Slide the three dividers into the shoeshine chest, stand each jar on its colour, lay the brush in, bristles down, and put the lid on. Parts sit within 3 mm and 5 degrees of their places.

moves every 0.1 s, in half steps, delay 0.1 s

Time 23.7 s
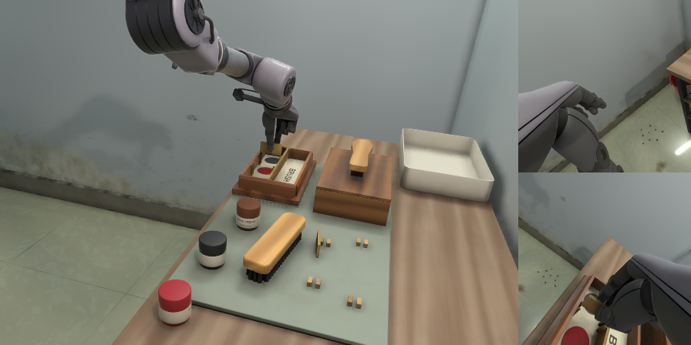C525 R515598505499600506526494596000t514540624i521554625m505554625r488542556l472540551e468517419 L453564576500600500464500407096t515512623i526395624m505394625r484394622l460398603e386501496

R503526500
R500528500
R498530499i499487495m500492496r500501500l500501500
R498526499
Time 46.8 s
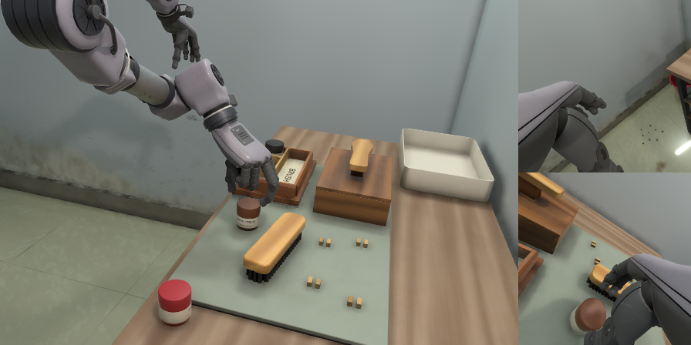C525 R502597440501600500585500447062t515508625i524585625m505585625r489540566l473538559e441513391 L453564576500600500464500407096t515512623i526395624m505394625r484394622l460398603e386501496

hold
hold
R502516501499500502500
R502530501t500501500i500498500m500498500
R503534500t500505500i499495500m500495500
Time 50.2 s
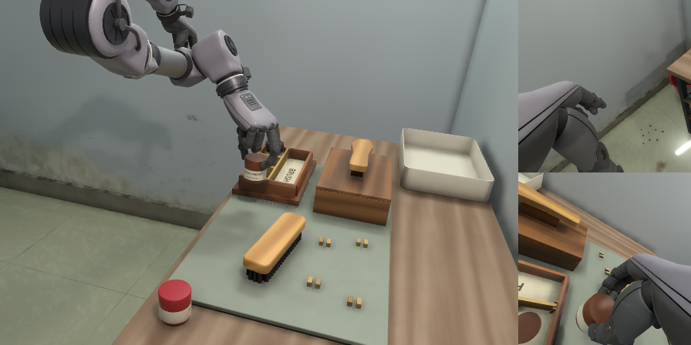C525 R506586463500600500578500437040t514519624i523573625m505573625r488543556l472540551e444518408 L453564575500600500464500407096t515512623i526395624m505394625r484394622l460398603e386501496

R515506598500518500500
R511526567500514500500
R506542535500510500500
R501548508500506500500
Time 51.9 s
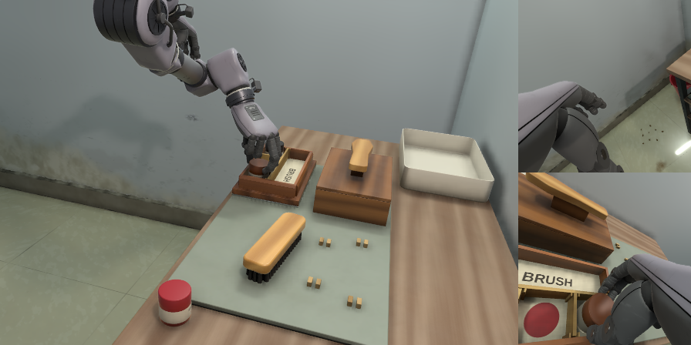C525 R508599481500600500569500427044t515516625i523575626m505575625r488543556l472540551e452518436 L453564576500600500464500407096t515512623i526395624m505394625r484394622l460398603e386501496

Rt500496500i500505500m500505500
Rt500495500i501506500m500507500r500498505l500498504
Rt500497500m500505500r500497506l501498505
Ri500502500r500498508l501498506
Rt500501500l500499504
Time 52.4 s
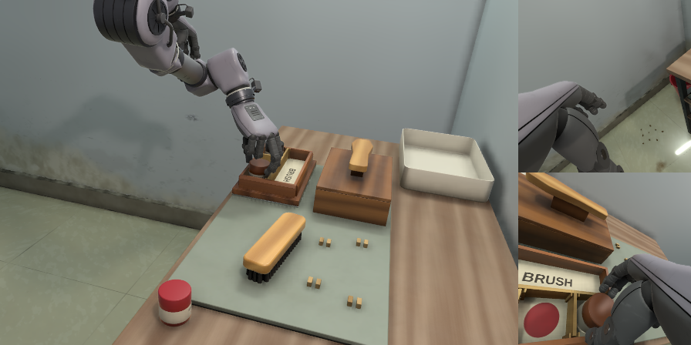C525 R508599481500600500569500427054t515512625i524580626m505581626r489540561l473538555e452518436 L453564576500600500464500407096t515512623i526395624m505394625r484394622l460398603e386501496

R500498500r500500504l500500503
R500484500l500500502
R499468494t500499500i500502500m500502500
R491458470500506500500t500496500i500505500m500505500
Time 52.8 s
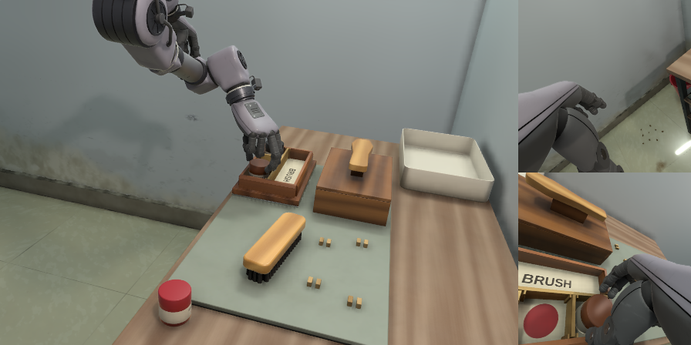C525 R508597481500600500569500427053t515513625i524581626m505581626r489540566l473538559e451518435 L453564576500600500464500407096t515512623i526395624m505394625r484394622l460398603e386501496

R481458440500512500500
R474470413500516500500
R468486401500516500500
R466496394500516500500t500499500
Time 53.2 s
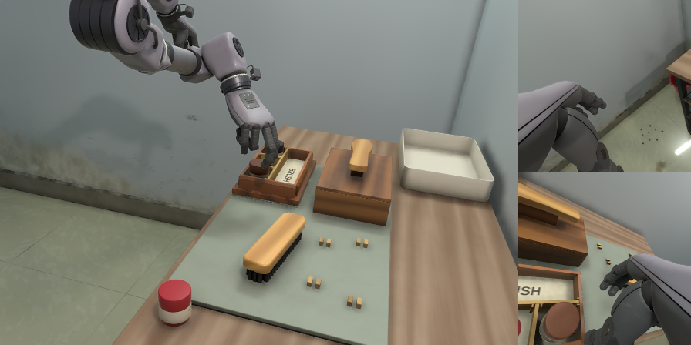C525 R504589468500600501562501422061t515509625i524585626m505585626r489540566l473538559e447519423 L453564576500600500464500407096t515512623i526395624m505394625r484394622l460398603e386501496

R466502394500516500500
R467506396497514500500
R469508397497514500500
R467508396500514500500
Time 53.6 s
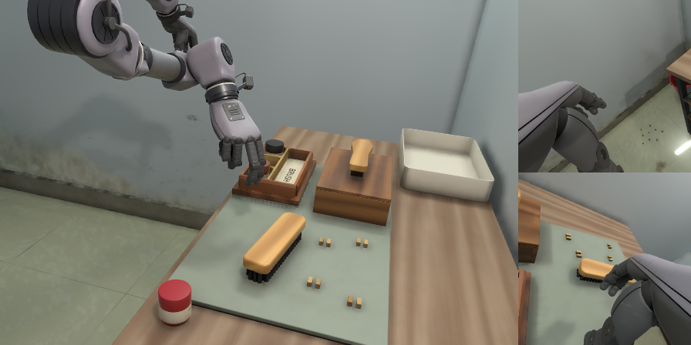C525 R497590446500600500554500416062t515508625i524585626m505586626r489540566l473538559e441517404 L453564576500600500464500407096t515512623i526395624m505394625r484394622l460398603e386501496

R469506394500514500500
R466508394500514500500
R467508396500514500500
R468508399500514500500
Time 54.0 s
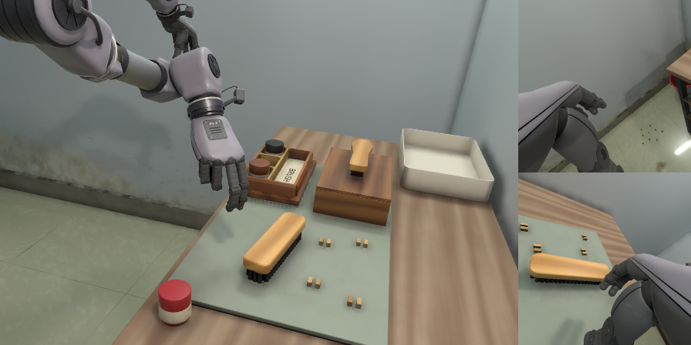C525 R490591424500600501545501410062t515508625i524585626m505586626r489540566l473538559e437511387 L453564576500600500464500407096t515512623i526395624m505394625r484394622l460398603e386501496

R468506399500514500500
R467508396499514502500
R467510396499514502500
R470514398500514500500
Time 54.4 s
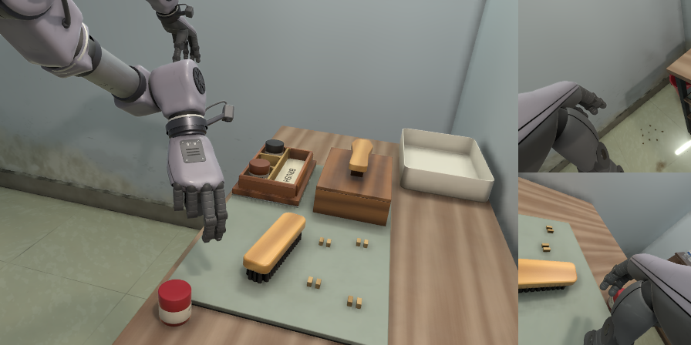C525 R484593402500600501535501406062t515508625i524585626m505586625r489540566l473538559e434503372 L453564575500600500464500407096t515512623i526395624m505394625r484394622l460398603e386501496

R470516403500514500500
R473518415500512500500
R477520432498510499500
R486518453497508500500
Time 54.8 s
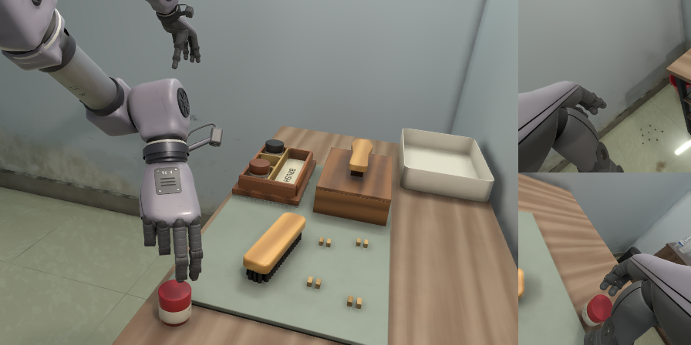C525 R478596383500600501527501404062t515508625i524585626m505586625r489540566l473538559e433494362 L453564575500600500464500407096t515512623i526395624m505394625r484394622l460398603e386501496

R491516470499506502500
R497508488
R498504496
hold
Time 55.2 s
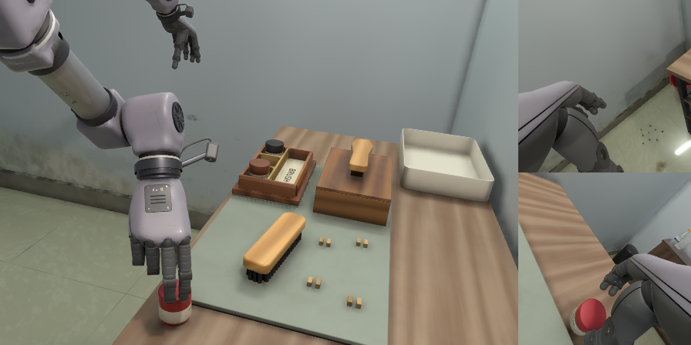C525 R476599378500600500523500403062t515508625i524585626m505586626r489540566l473538559e434492360 L453564575500600500464500407096t515512623i526395624m505394625r484394622l460398603e386501496

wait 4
R500500503
hold
hold
hold
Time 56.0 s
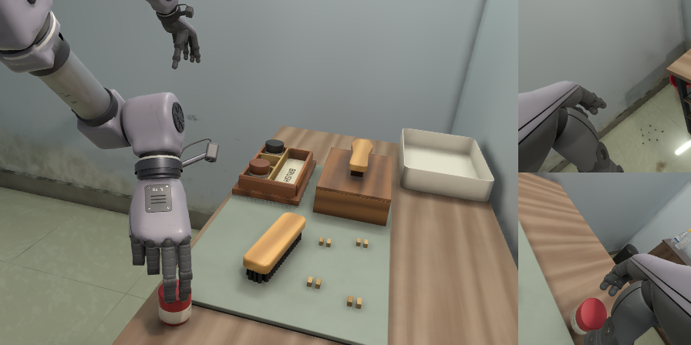C525 R476599378500600500523500403062t515508625i524585626m505586625r489540566l473538559e434493360 L453564576500600500464500407096t515512623i526395624m505394625r484394622l460398603e386501496

R501514498
R502530497t500501500i500499500m500498500
R501534498t500504500i500495500m500495500
R498528499m500495500
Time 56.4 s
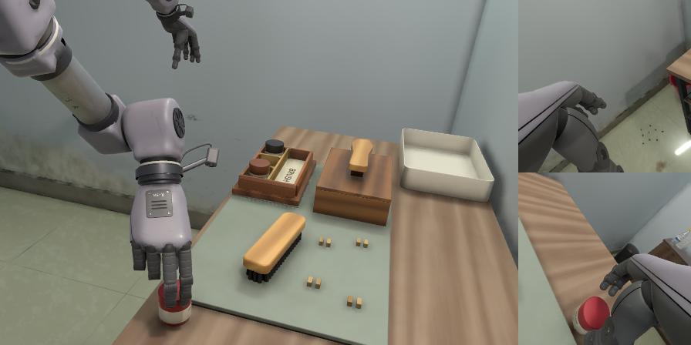C525 R476602378500600500523500403062t515508625i524585626m505585626r489540566l473538559e434494362 L453564575500600500464500407096t515512623i526395624m505394625r484394622l460398603e386501496

R498516499t500504500i500495500m500495500
Rt500504500i500495500m500495500
Rt500504500i500495500m500495500
Rt500504500i500495500m500494500
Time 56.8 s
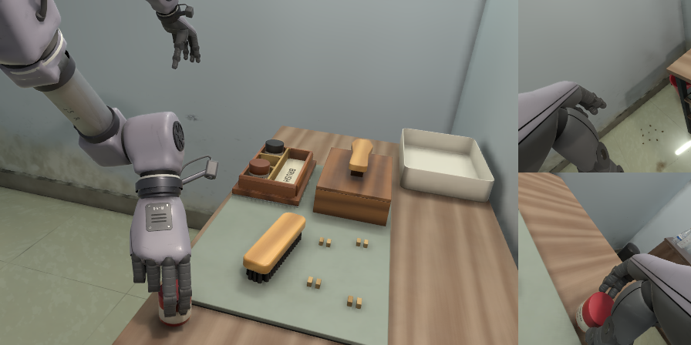C525 R476606378500600500523500403051t515513625i523579626m505579626r489540566l473538559e435496364 L453564575500600500464500407096t515512623i526395624m505394625r484394622l460398603e386501496

Rt500504500i499495500m500495500
Rt500504500i499494500m500494500
Rt500501500i500499500m500499500
Rt500510498i500496499m500496498r500500499l500500499
R500492500t501521496i499492498m500492497r500500497l500500497
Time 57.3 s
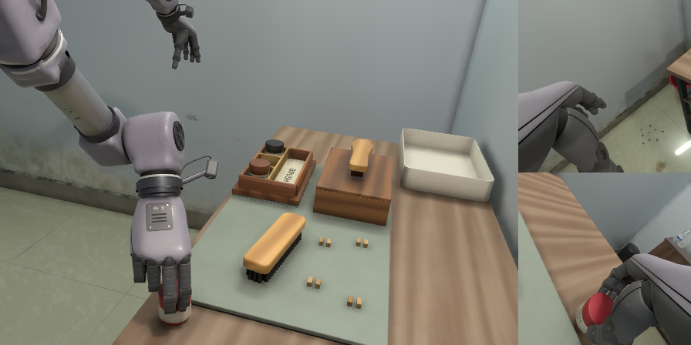C525 R476606378500600500523500403043t515516625i523573626m505573626r489540566l473538559e435496364 L453564575500600500464500407096t515512623i526395624m505394625r484394622l460398603e386501496

R500482500t502527493i499487497m500488496
R501470498r500500497
R501462498t503526494i499485497m500486496r500500497l500500498
R500454500l500500498
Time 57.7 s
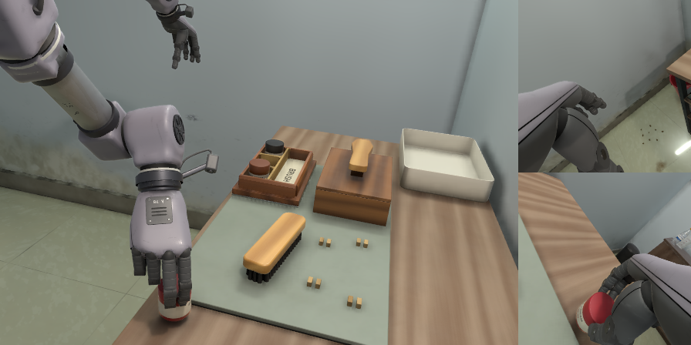C525 R476603378500600500523500403039t515519624i523573625m505573625r489540563l473538557e434494362 L453564576500600500464500407096t515512623i526395624m505394625r484394622l460398603e386501496

R500454500r500500497l500500498
R500464500i499486497l500500498
R500476500t502527493r500501497l500501498
R500486500
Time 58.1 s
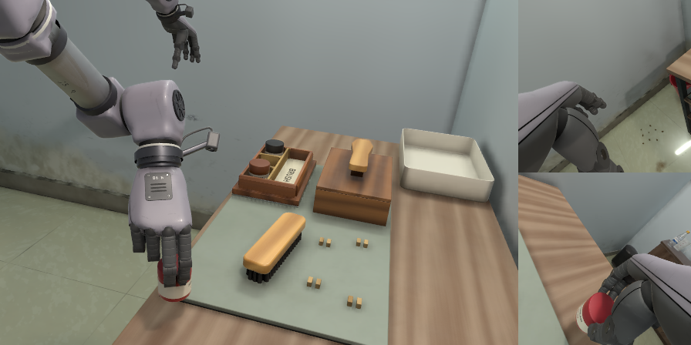C525 R476594378500600500523500403039t515518624i523573626m505572625r489540559l473538554e434490357 L453564575500600500464500407096t515512623i526395624m505394625r484394622l460398603e386501496

hold
Rr500501499l500501498
hold
R500500503
R505496517t503527493r500501499l500501499
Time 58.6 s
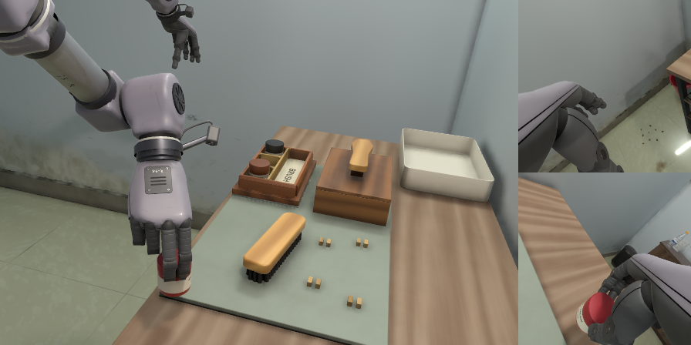C525 R476592378500600500523500403039t515518624i523573626m505572625r488542557l472539551e434489356 L453564576500600500464500407096t515512623i526395624m505394625r484394622l460398603e386501496

R512492537500496500500
R521488564500492500500
R525486585500490500500
R529484599500490500500
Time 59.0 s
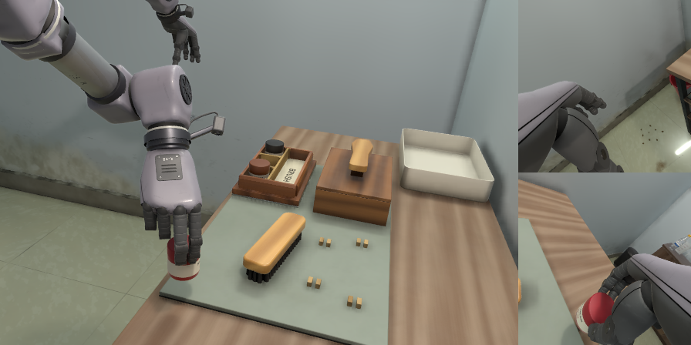C525 R479590387500600500527500404039t515518624i523573626m505572625r488543556l472540551e434492359 L453564575500600500464500407096t515512623i526395624m505394625r484394622l460398603e386501496

R531484603500488500500
R534484606500488500500
R533484607501488498500
R531484606501488498500
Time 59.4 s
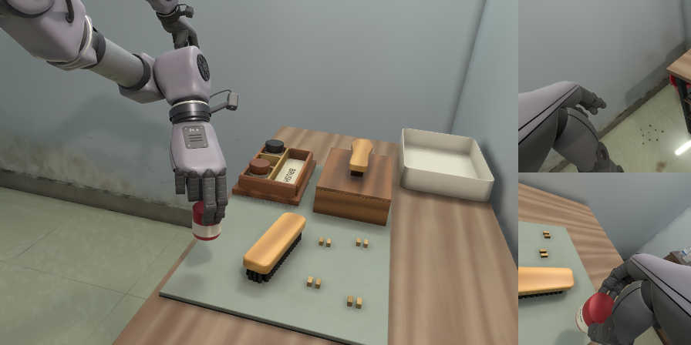C525 R486587409500600500535500406039t515518624i523573626m505572625r488543556l472540551e435502371 L453564575500600500464500407096t515512623i526395624m505394625r484394622l460398603e386501496

R533484604500488500500
R534484606500488500500
R533484607500488500500
R533484607501488498500
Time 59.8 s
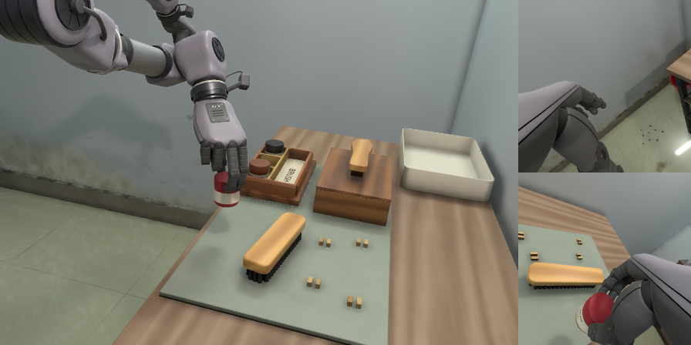C525 R493584431500600500543500409039t515518624i523573626m505572625r488543556l472540551e438512387 L453564576500600500464500407096t515512623i526395624m505394625r484394622l460398603e386501496

R535484608501490498500
R533484607500490500500
R533484607500488500500
R533484604501488498500t504527493
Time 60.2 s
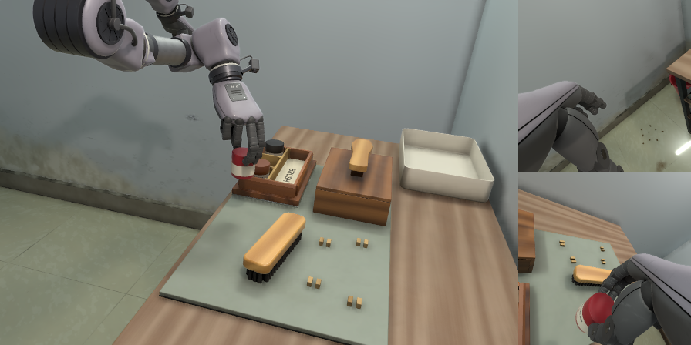C525 R500580453500600500550500413039t515518624i523573626m505572625r488543556l472540551e442518406 L453564576500600500464500407096t515512623i526395624m505394625r484394622l460398603e386501496

R531486603501488498500
R533488604500488500500
R533492607500486500500
R535504608501486498500
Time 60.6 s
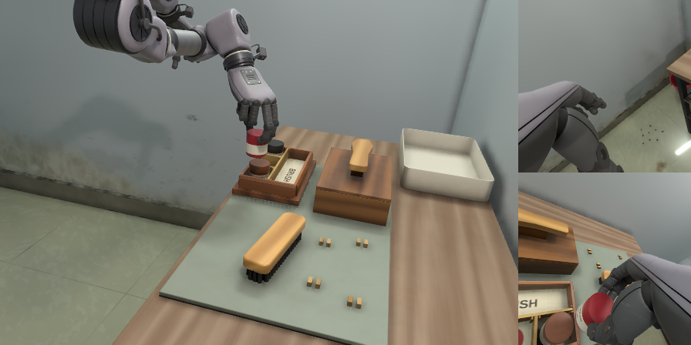C525 R506578475501600500557499418039t516518624i523573626m505572625r488543556l472540551e448519425 L453564575500600500464500407096t515512623i526395624m505394625r484394622l460398603e386501496

R531520600501486498500
R524542583501486498500
R519560560501486498500
R509564530502490501500
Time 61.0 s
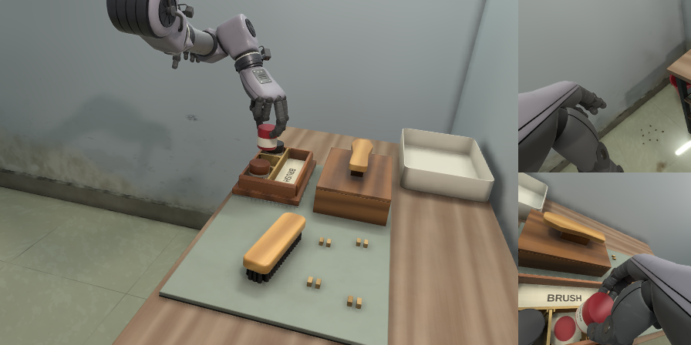C525 R512584495502600500565499424039t516518624i523573626m505572625r488543556l472540551e454516445 L453563576500600500464500407096t515512623i526395624m505394625r484394622l460398603e386501496

R503558510502494501500
R501550498
R501542498
R500530500
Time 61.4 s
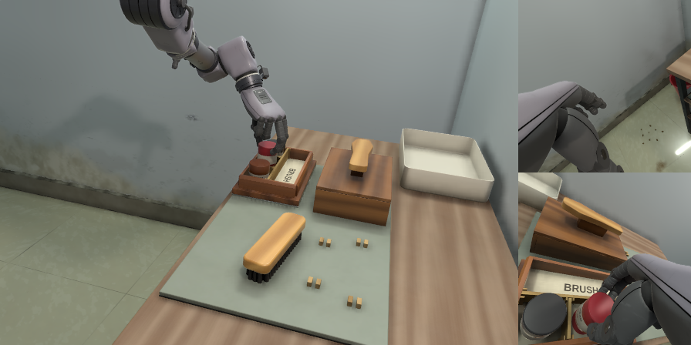C525 R513595497501600500568499427039t516518624i523573626m505572625r488543556l472540551e457513452 L453564575500600500464500407096t515512623i526395624m505394625r484394622l460398603e386501496

R500520500
R498512499
hold
Rt502526493
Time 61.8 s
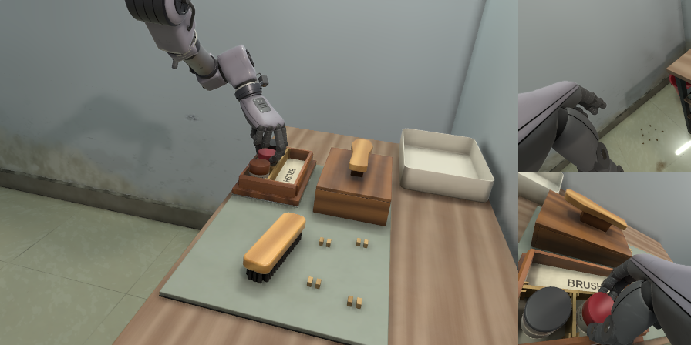C525 R513599497501600500568500427039t516518624i523573626m505572625r488543556l472540551e458512455 L453564575500600500464500407096t515512623i526395624m505394625r484394622l460398603e386501496

hold
Rt501520496i499489498m500490497
Rt500507499i500496499m500496499
R500502500500498500500t500499500i500501500m500501500
hold
Ri500501500m500501500
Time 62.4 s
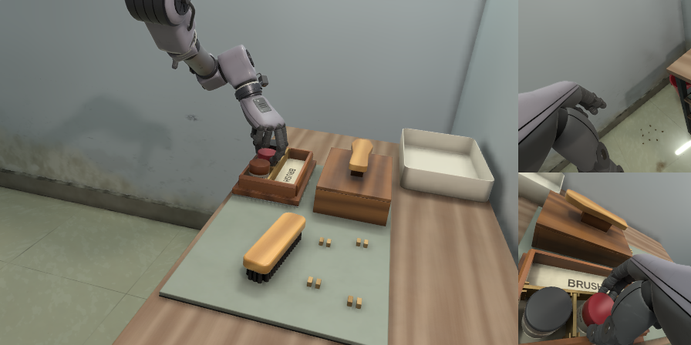C525 R513599497501600500569500427043t516516624i523574626m505573626r488543556l472540551e458512455 L453564576500600500464500407096t515512623i526395624m505394625r484394622l460398603e386501496

R500500500t501500500i500501500m500501500
Rt500498500i500503500m500503500
Rt500494500i501507500m500508500r500499503l500499502
Rt499495500i501506500m500506500r500498506l500499504
Rt499499500i500503500r500497507l500499505
Rr500499506l500499505
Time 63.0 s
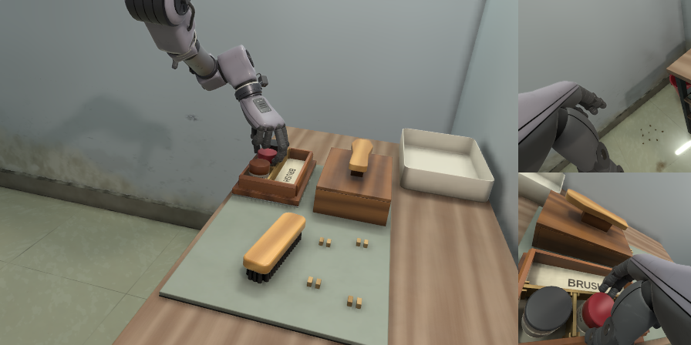C525 R513599497501600500569500427055t515511624i524581626m505581626r489541560l473539553e458512454 L453564576500600500464500407096t515512623i526395624m505394625r484394622l460398603e386501496

Rt500502500r500500504l500499504
R500498500l500499503
R500482500r500500502l500499502
R501466496
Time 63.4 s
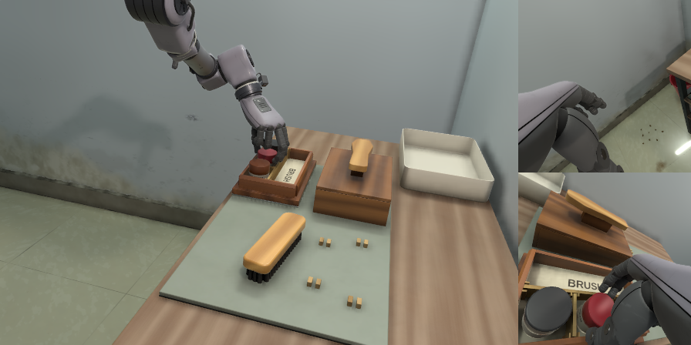C525 R513599497501600500569500427053t515513624i524581626m505581626r489540565l473538558e458512454 L453564576500600500464500407096t515512623i526395624m505394625r484394622l460398603e386501496

R503456470500494500500l500500501
R504456440500488500500t500498500i500502500m500502500
R506468408497486500500t500496500i500504500m500504500
R507486397497486500500
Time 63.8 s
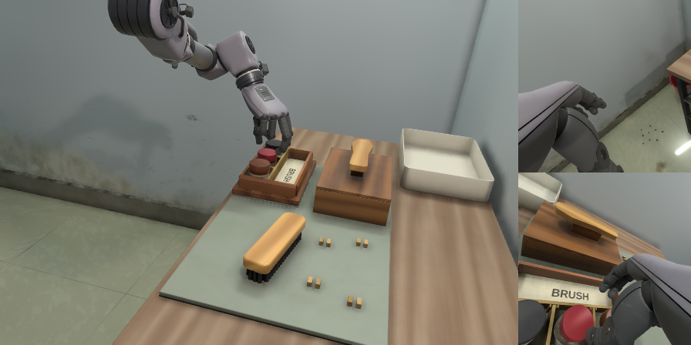C525 R514590489501600501572500431055t515512624i524582626m505582626r489540566l473538559e455516443 L453564575500600500464500407096t515512623i526395624m505394625r484394622l460398603e386501496

R511498389500486500500
R509502385500486500500i500501500
R508506389500488500500
R507508394500488500500
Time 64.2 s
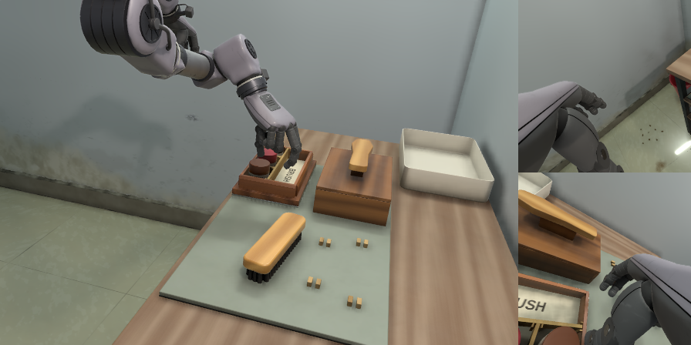C525 R516589466501600500579500439060t515509624i524584626m505584626r489540566l473538560e453519418 L453564575500600500464500407096t515512623i526395624m505394625r484394622l460398603e386501496

R510510393500488500500
R509510391500488500500
R510514393500488500500
R507516397500488500500
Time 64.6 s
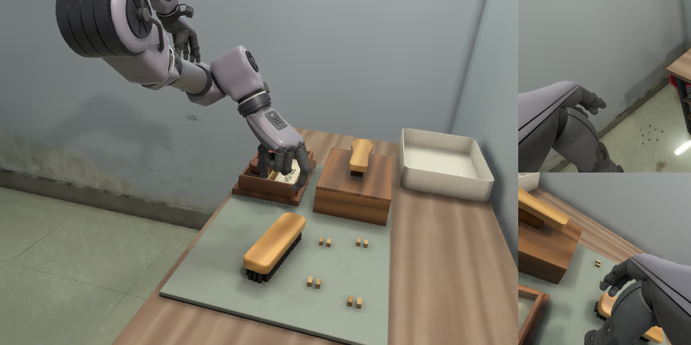C525 R517591444501600501584500446061t515509624i524585626m505584626r489540566l473538560e454515395 L453564576500600500464500407096t515512623i526395624m505394625r484394622l460398603e386501496

R506518411500488500500
R505520428498490499500
R504520450497494500500
R503516467499496502500
